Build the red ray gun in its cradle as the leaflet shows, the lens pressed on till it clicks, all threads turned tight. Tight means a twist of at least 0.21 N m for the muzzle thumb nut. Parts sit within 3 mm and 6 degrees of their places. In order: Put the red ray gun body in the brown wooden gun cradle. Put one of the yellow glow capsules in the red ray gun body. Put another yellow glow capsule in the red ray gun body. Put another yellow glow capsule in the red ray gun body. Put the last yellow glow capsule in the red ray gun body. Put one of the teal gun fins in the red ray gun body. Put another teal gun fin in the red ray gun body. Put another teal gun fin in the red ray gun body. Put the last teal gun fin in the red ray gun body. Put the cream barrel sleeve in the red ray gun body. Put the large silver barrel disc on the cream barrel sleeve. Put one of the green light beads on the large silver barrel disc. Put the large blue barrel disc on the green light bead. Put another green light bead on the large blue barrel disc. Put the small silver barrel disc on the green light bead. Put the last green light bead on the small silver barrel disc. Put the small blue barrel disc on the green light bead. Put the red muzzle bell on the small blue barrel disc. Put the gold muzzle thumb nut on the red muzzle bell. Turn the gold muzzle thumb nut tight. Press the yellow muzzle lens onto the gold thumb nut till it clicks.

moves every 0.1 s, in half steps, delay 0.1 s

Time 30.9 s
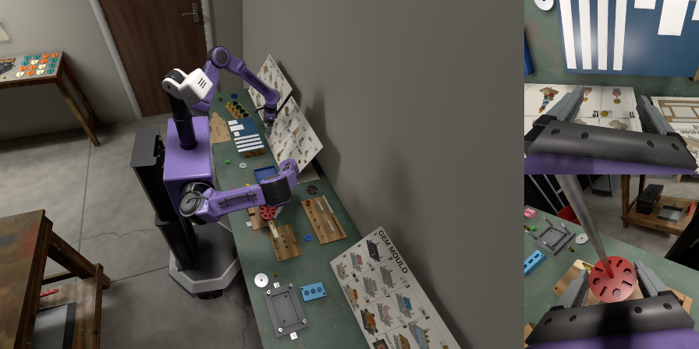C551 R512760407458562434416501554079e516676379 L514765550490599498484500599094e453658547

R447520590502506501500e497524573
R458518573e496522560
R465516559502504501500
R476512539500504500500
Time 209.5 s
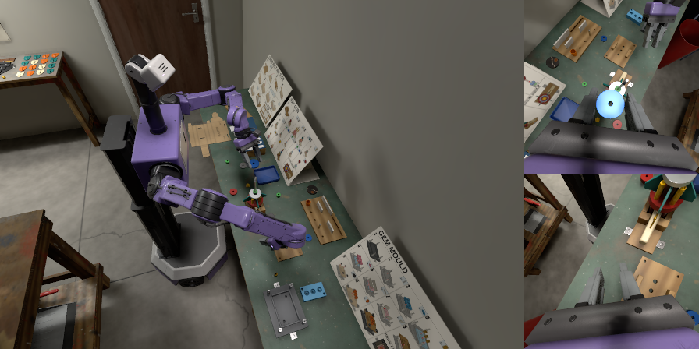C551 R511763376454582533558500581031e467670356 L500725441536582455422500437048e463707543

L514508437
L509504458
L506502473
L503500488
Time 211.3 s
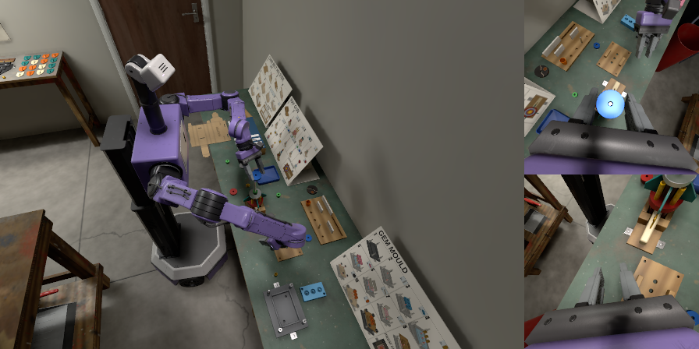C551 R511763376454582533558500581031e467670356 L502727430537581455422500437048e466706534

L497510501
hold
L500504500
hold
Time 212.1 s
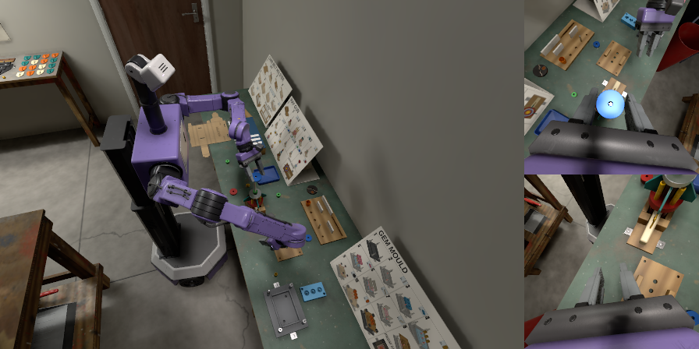C551 R511763376454582533558500581031e467670356 L502729430537581455422500437048e466707534

L499564502
L500586500e494548506
L500596500e491558506
L500594500e489556509
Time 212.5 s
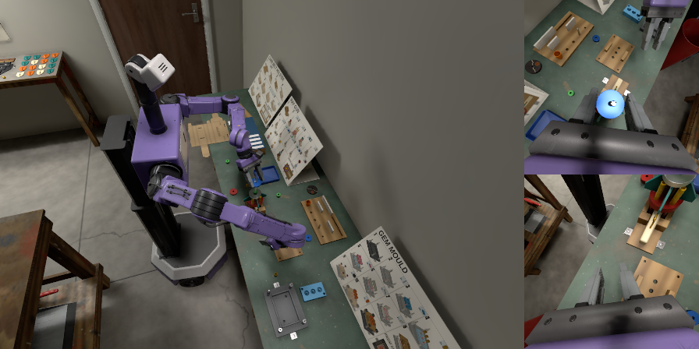C551 R511763376454582533558500581031e467670356 L502742430537581455423500437048e465713535

L499572502e491538506
L499546502e493526503
hold
L500506500
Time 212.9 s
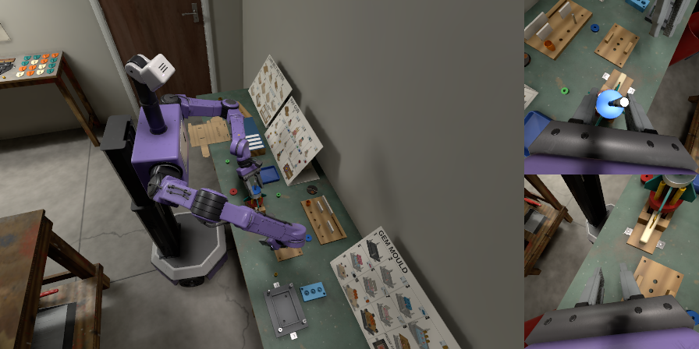C551 R511763376454582533558500581031e467670356 L502754430537581455422500437048e463722536

hold
hold
L500500500500500500510
hold
hold
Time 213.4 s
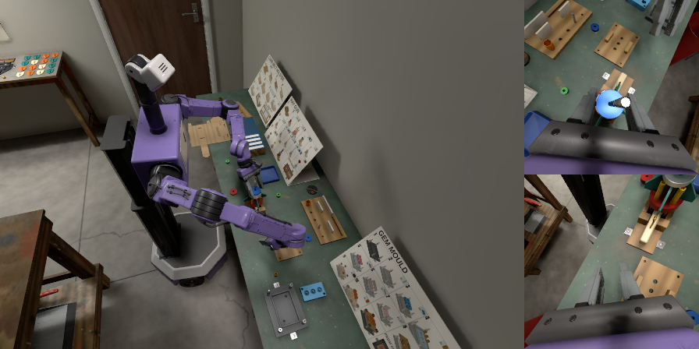C551 R511763376454582533558500581031e467670356 L502754430537581455423500437058e463722536

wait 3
L494492506
L491480510
L484464520
L478454529500500500480e495476528
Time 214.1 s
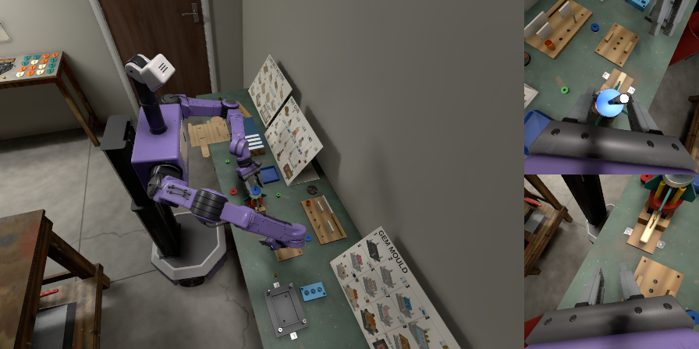C551 R511763376454582533558500581031e467670356 L501753431537581455422500437058e463721537

L481458543500498500500e489482541
L491476557500496500500e483492546
L508508578500492500500e470510562
L522538592500488500500e459522571
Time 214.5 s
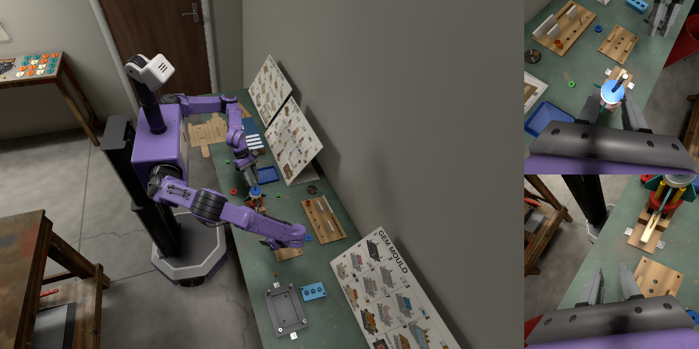C551 R511763376454582533558500581031e467670356 L498746438538581455423500436038e461718544

L532558599500486500500e453530570
L536564590500486500500e454532558
L547568563502486501500e470534530
L559572530502486501500e488536499
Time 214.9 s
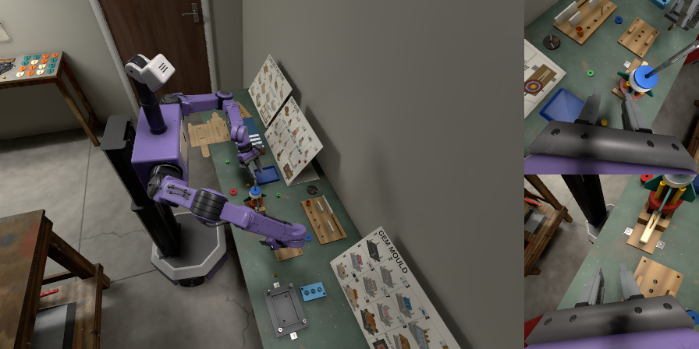C551 R511763376454582533558500581031e467670356 L503754455541581458429500430038e453723557

L572578498500486500500
L579580476500486500500
L580582467501486498500e525534435
L577576465499486497500e523534431
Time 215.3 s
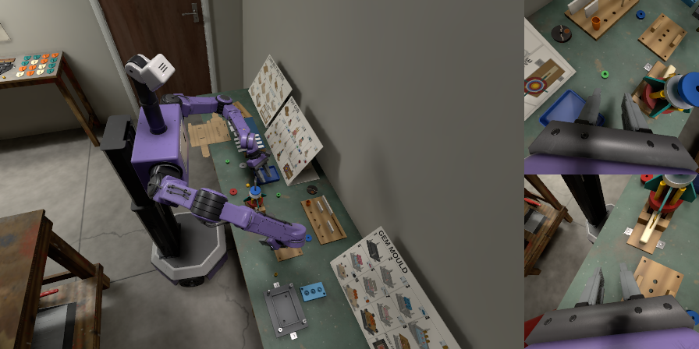C551 R511763376454583533558500581031e467670356 L516769457544581462435500424038e454729553

L561562471499488497500e518528442
L543542479498492499500e512518457
L524520490
hold
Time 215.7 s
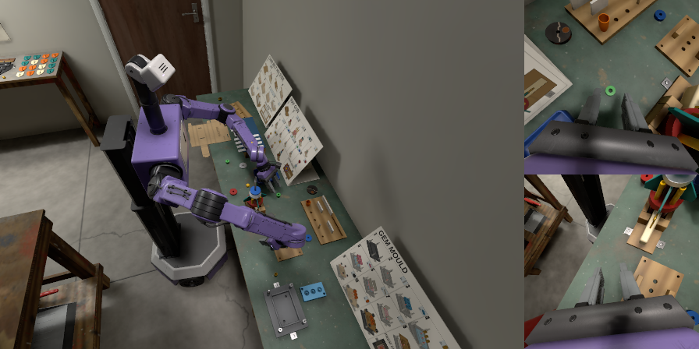C551 R511763376454582533558500581031e467670356 L528781452547581466441500419038e457734542

hold
hold
hold
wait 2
L506510494
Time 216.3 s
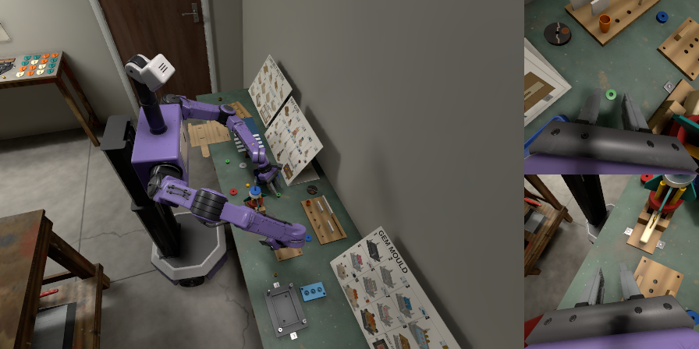C551 R511763376454582533558500581031e467670356 L529782451547581465441500419038e457735541

L511522491
L516530487
L518530488501498498500
L515524488
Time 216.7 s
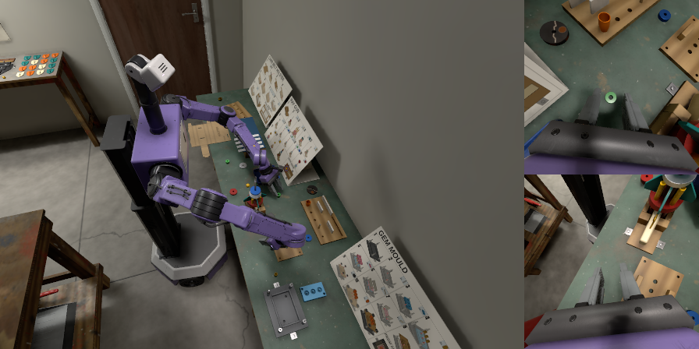C551 R511763376454582533558500581031e467670356 L531785450547581465441500419038e458735538

L509518494
L505508496e498508492
hold
hold
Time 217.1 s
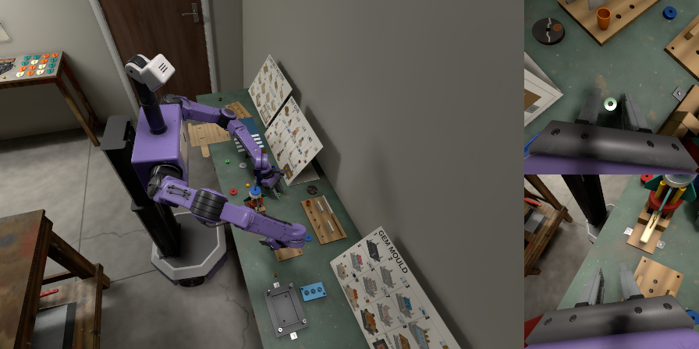C551 R511763376454582533558500581031e467670356 L533789448548581466442500419038e458737535

hold
L499500502500500500462
hold
hold
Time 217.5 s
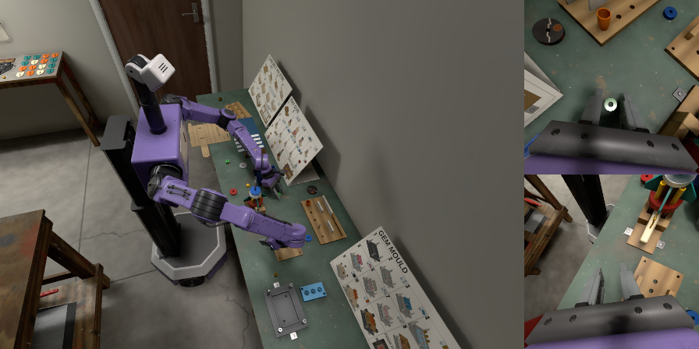C551 R511763376454582533558500581031e467670356 L533789448548581466442500419021e458737535

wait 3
L498478499
L496452499e506482509
L488418499500498500500e509470516
L477398499e509462518
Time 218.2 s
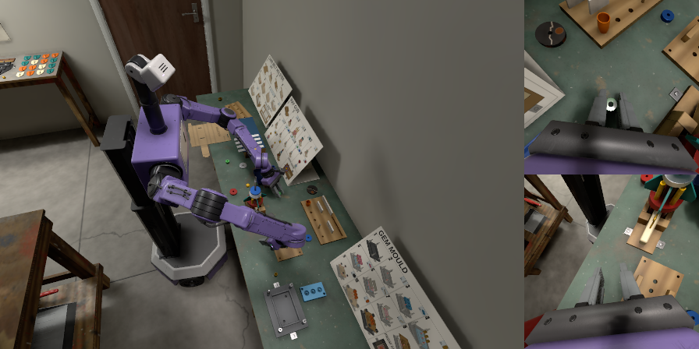C551 R511763376454582533558500581031e467670356 L533785448548581466442500419021e459735536

L469382499500496500500e512454518
L467378499502494501500e513448516
L468378498e515444510
L466378496501494503500e515442503
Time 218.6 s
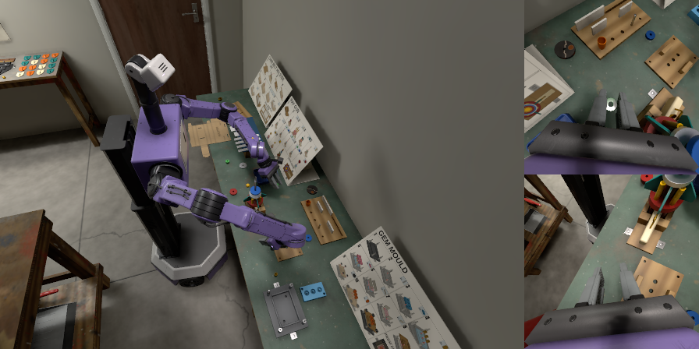C551 R511763376454582533558500581031e467670356 L528765448549581467444500417021e460728540

L464380493499494502500e514436500
L456386487500490500500e514436493
L445398475500486500500e516434480
L433410460500482500500e517432468
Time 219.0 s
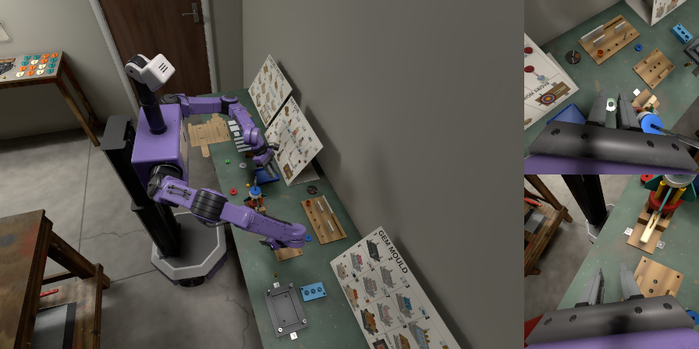C551 R511763376454582533558500581031e467670356 L521743447550581469448500415021e463717540

Re500500500 L429424452502480501500e517426456
L432436451502480501500e514428451
L446458451502482501500e510442449
L462478453500488500500
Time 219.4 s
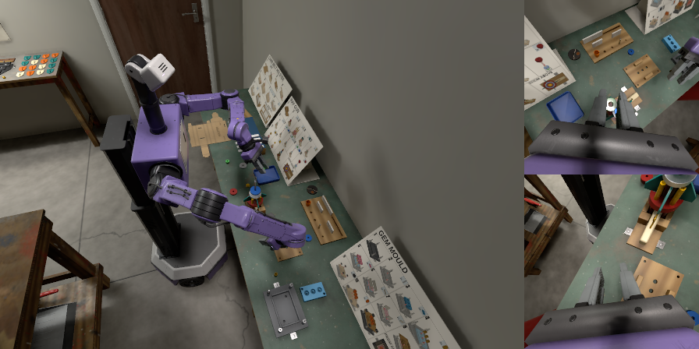C551 R511763376454582533558500581031e467670356 L509728440554581476458500409021e466704533

L476496460500492500500
L486502471
L492504483
hold
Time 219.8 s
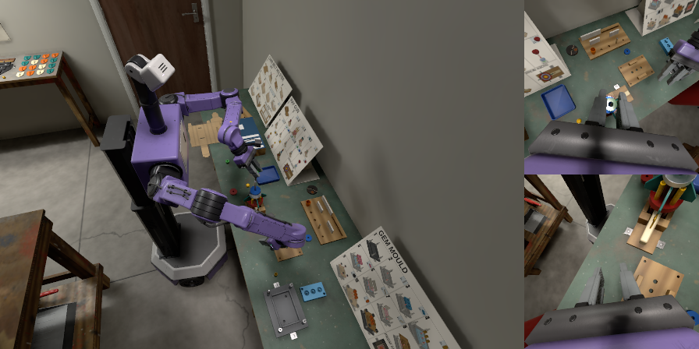C551 R511763376454582533558500581031e467670356 L503726432555581480464501407021e467698525

hold
hold
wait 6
L500502500
L500504500
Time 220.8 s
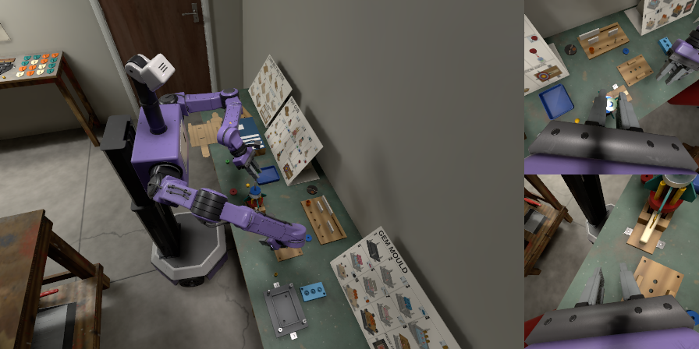C551 R511763376454582533558500581031e467670356 L503726431555581479464500407021e467698525

L500508500
L500510500
L500510500
L502508501
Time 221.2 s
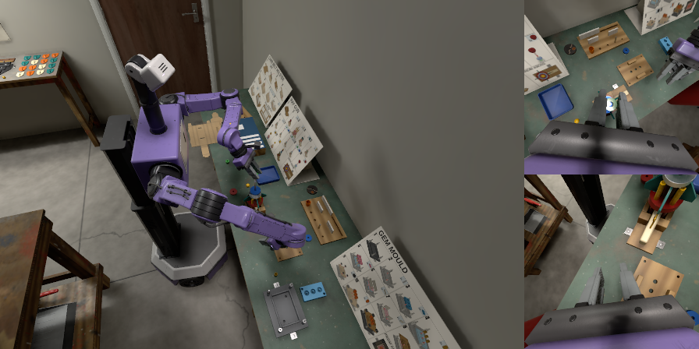C551 R511763376454582533558500581031e467670356 L503727431555581479464500407021e467698525

L502506501
L499504502
hold
hold
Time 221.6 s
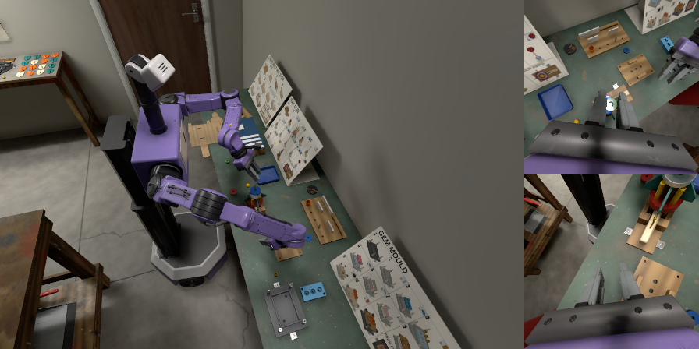C551 R511763376454582533558500581031e467670356 L503728431555581479464500407021e467699525

L500500500
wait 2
L500514500e501514498
L500532500e502526501
L500560500e502540504
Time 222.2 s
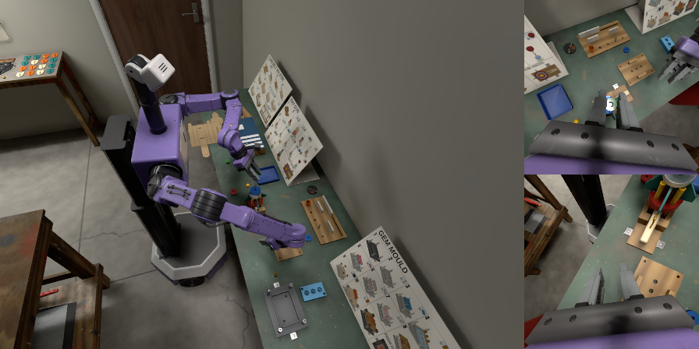C551 R511763376454582533558500581031e467670356 L503730431555581479464500407021e467699525

L500578500e503542507
L499590502e499548509
L499588502e498548503
L499564502e498536503
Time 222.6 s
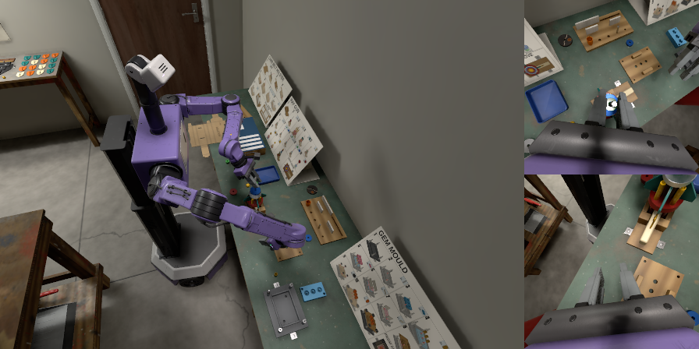C551 R511763376454582533558500581031e467671356 L503744431555581479464501407021e467707526

L498540499
L499520502
hold
hold
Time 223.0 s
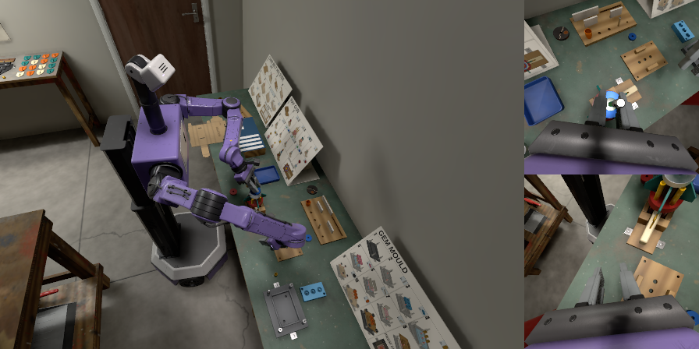C551 R511763376454582533558500581031e467670356 L503752431555581479464500407021e467712526

hold
L500500500500498500510
hold
hold
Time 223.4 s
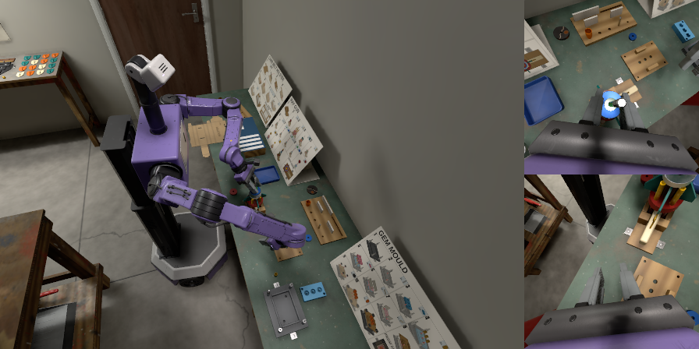C551 R511763376454582533558500581031e467670356 L503752431555581480465500406031e467712526

hold
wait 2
L493490503
L485478504500500500527
L473462511
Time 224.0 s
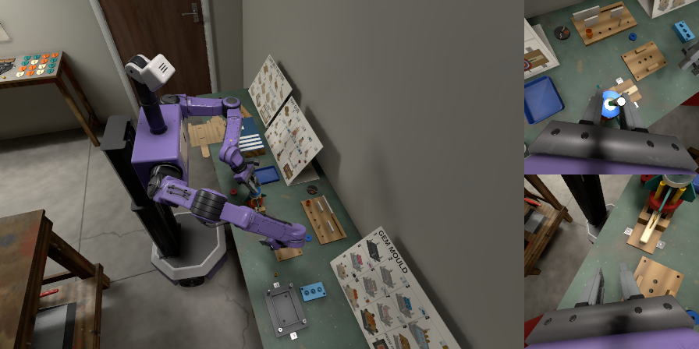C551 R511763376454582533558500581031e467670356 L502751431555581480465500406036e467712526

L462456520e498474521
L450480546e491492545
L442516575e482510573
L438544596e472518595
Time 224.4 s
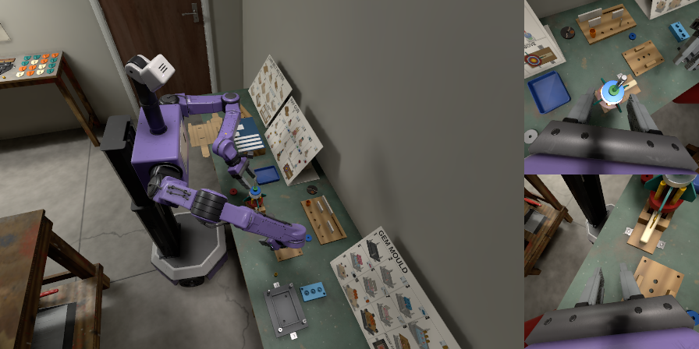C551 R511763376454582533558500581031e467670356 L495745437555581479465500406058e467708530

L436554602e464524596
L439556604501492503500e458524595
L447558604501482503500e455522585
L463566608502460501500e462522564
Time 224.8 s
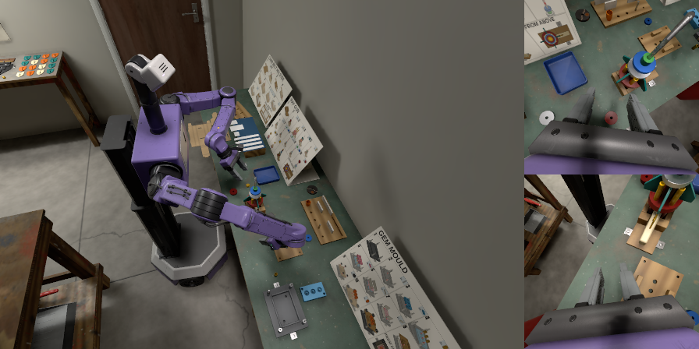C551 R511763376454582533558500581031e467670356 L484755456556581480467500406058e461712548

L480572612502438501500e473516540
L493578618502420501500e483514522
L499578620502410501500e488514514
L500578621502404501500e493512507
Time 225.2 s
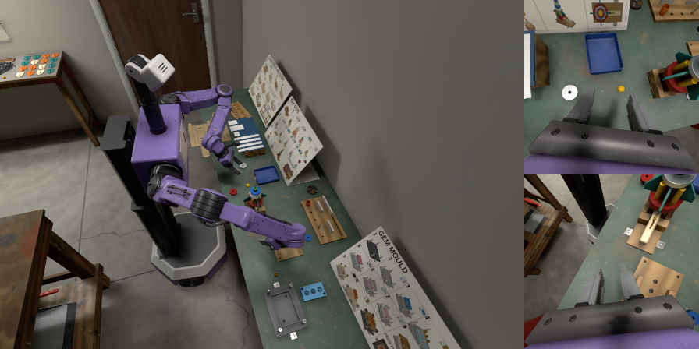C551 R511763376454582533558500581031e467670356 L480768476558581503506499400058e454715558

L499574615503408499500e494512506
L498562593503424499500e497508505
L497544565502446501500e496508502
L497524537502470501500
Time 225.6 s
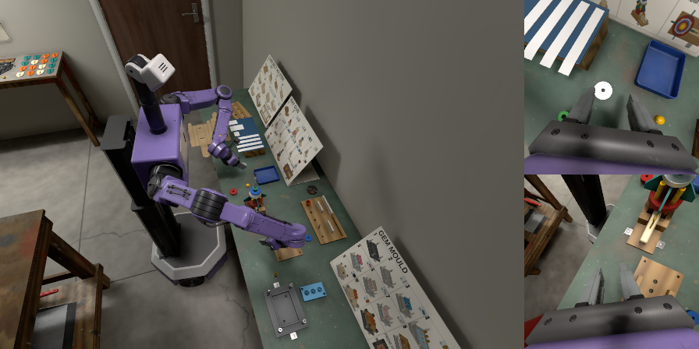C551 R511763376454582533558500581031e467670356 L480780495549581533556500417058e453718559

hold
L499502504500496500500
hold
hold
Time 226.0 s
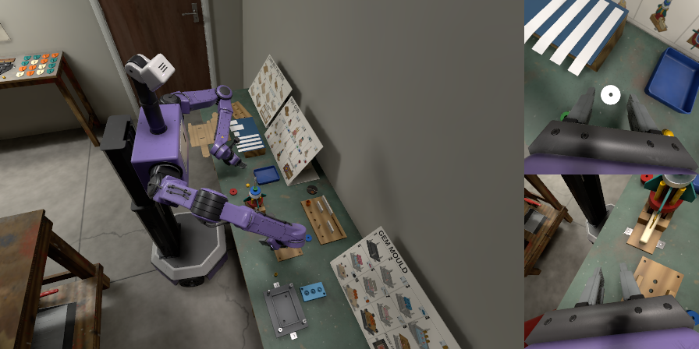C551 R511763376454582533558500581031e467670356 L480782498545581537563500423058e452718560

hold
hold
L507510504
L512522511
L517530514
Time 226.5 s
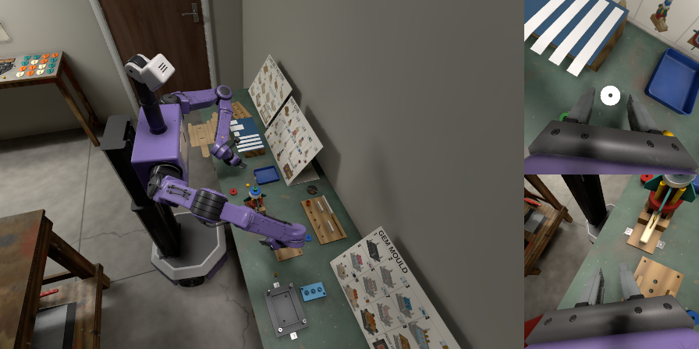C551 R511763376454582533558500581031e467670356 L481784499545581537564500423058e452719560

L517530514
L512526511
L509518508
hold
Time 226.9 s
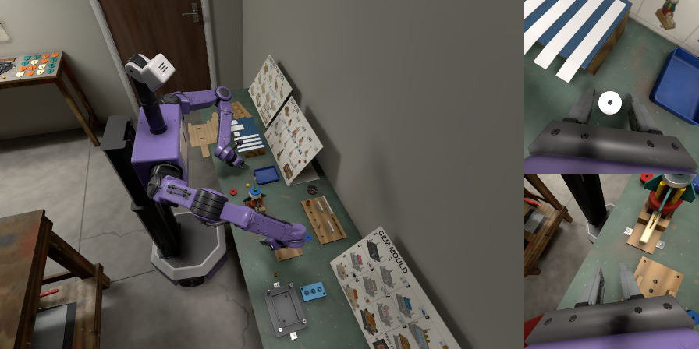C551 R511763376454582533558500581031e467670356 L484789501545581537564500423058e451721561

hold
hold
L500500500500500500460
L500500500500500500460
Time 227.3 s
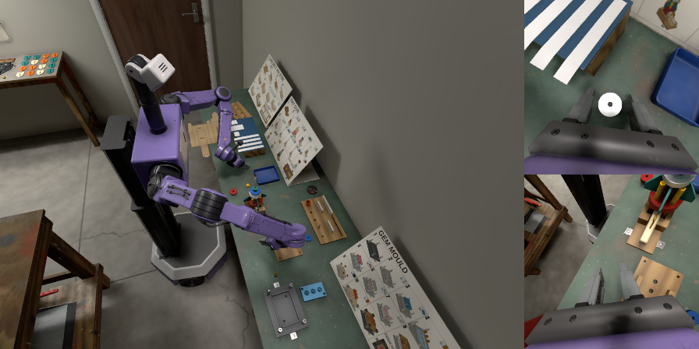C551 R511763376454582533558500581031e467670356 L484789502545581537564500423057e450721561

L500500500500500500460
L500500500500500500490
L500500500500500500490
L500500500500500500490
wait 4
L498480499500502500500e498496503
L502456494500504500500e502484501
L506426480501510498500e509468497
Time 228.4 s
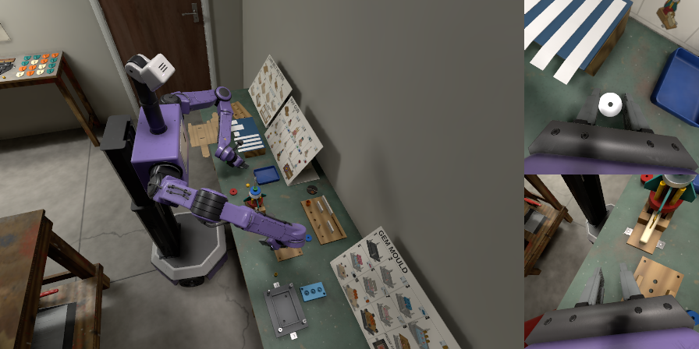C551 R511763376454582533558500581031e467670356 L484789502545581537563500423041e450721561

L511406462501518498500e518452491
L516396448500526500500e521448483
L518396437500528500500e525450474
L521402430500528500500e529452464
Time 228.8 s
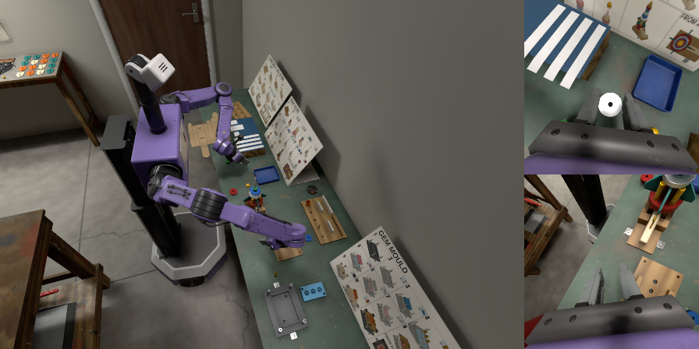C551 R511763376454582533558500581031e467670356 L486773496549581532555500417041e453713560

L524408422500528500500e533458455
L525414413500528500500e533464447
L527418407500528500500e533470445
L527420407500528500500e530472438
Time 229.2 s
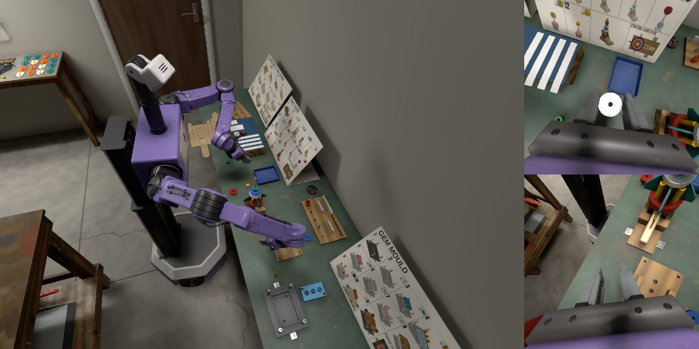C551 R511763376454582533558500581031e467670356 L490755481554581523539500408041e458705552

L527422407500530500500e526480440
L525420406498530499500e523480438
L526420404498528499500e521482432
L526420404498528499500e519484433
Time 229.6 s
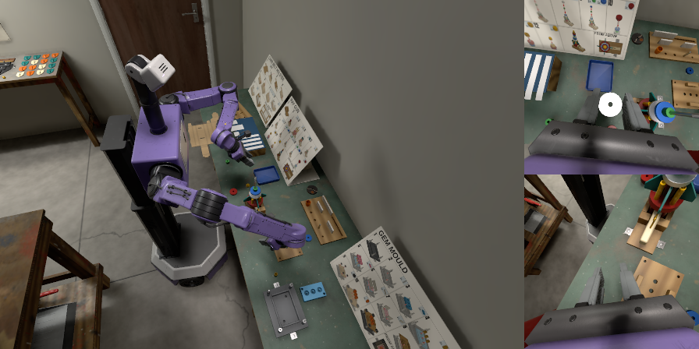C551 R511763376454582533558500581031e467670356 L495740464557581513521501402041e464700541

L525424406498528499500e515490431
L526440409498528499500e513498431
L526464411498526499500e511514430
L523488424498522499500e509526441
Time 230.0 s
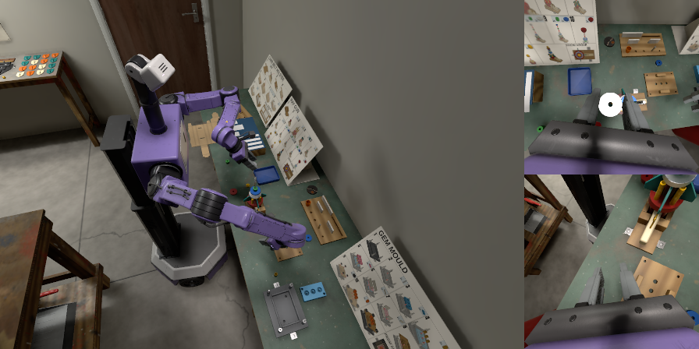C551 R511763376454582533558500581031e467670356 L499727446558581503504501400041e467697527

L517502439499518497500
L512508457499512497500
L509510472
L505508486498504499500
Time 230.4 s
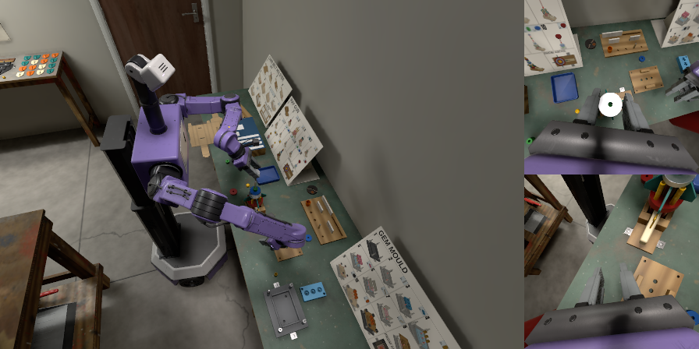C551 R511763376454582533558500581031e467670356 L503725434558581496492501400041e468701517

hold
hold
hold
hold
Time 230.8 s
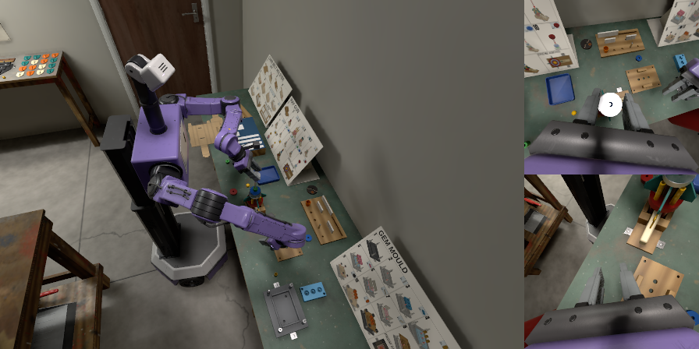C551 R511763376454582533558500581031e467670356 L503726432558581494490500401041e468702516

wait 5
L500502500
L500504500
L500508500
L499510502
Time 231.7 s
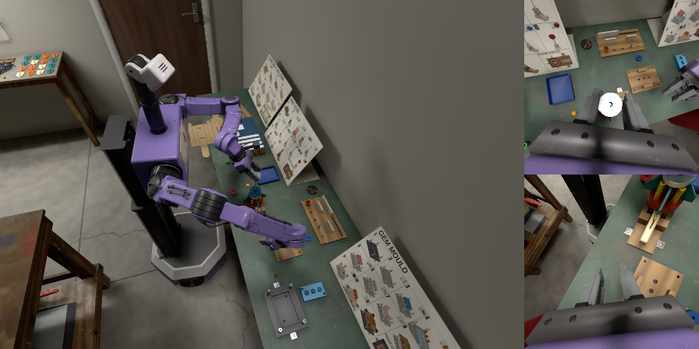C551 R511763376454582533558500581031e467670356 L503727432559581494490500401041e468702516

L499510502
L499508502
L500506500
hold
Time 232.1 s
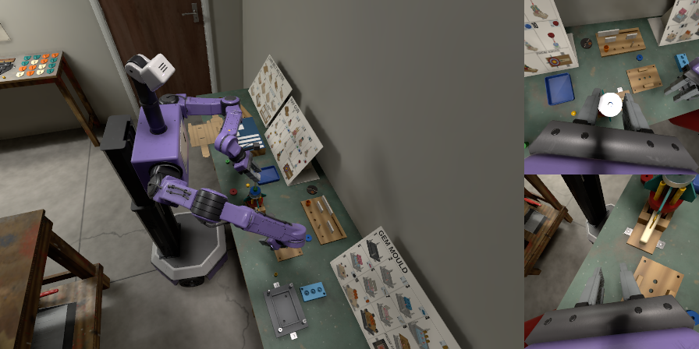C551 R511763376454582533558500581031e467670356 L503729432559581494490500401041e468703517

hold
hold
L498512499e501514496
L498526499e502520501
L500548500e499534504
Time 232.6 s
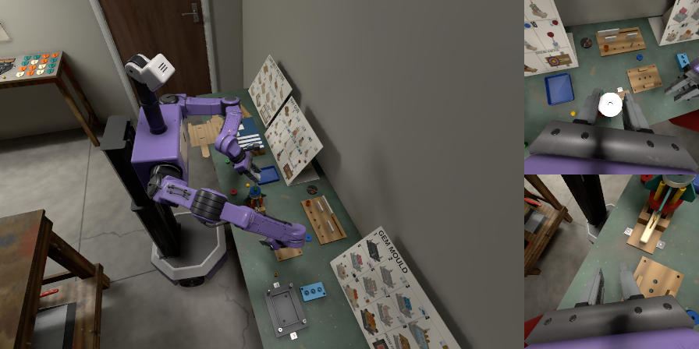C551 R511763376454582533558500581031e467670356 L503730432559581494490500401041e468704517

L501566503e499540509
L499576502e498544503
L497572501e497542505
L500552500
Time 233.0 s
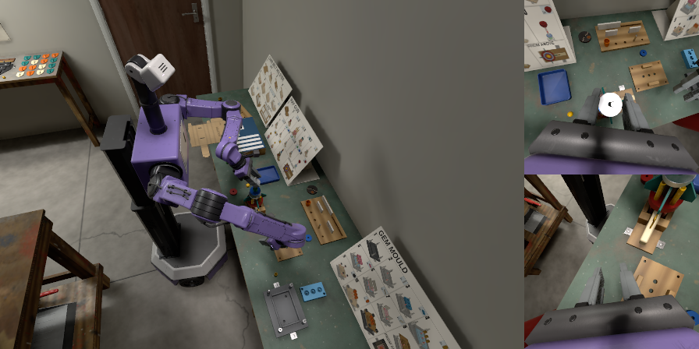C551 R511763376454582533558500581031e467670356 L503742432559581494490500400041e468713518

L500534500
L500514500
hold
L499500502
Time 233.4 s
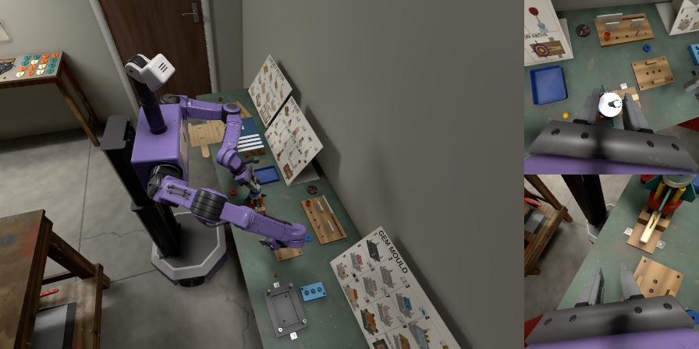C551 R511763376454582533558500581031e467670356 L503748432559581494490500401041e467715518

hold
hold
L500500500500500500510
hold
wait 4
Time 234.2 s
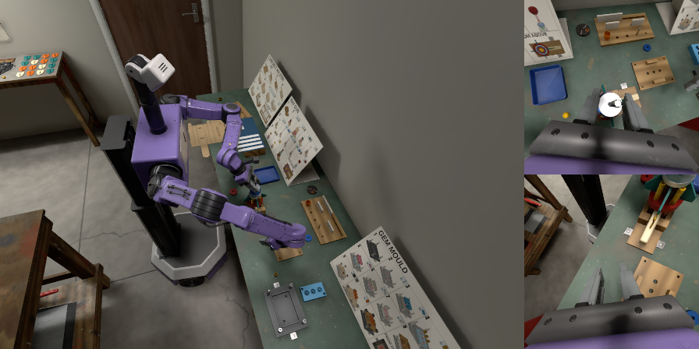C551 R511763376454582533558500581031e467670356 L503748432559581494490500401041e467715518

hold
hold
L494492501
L486482503
L474464502e502478504
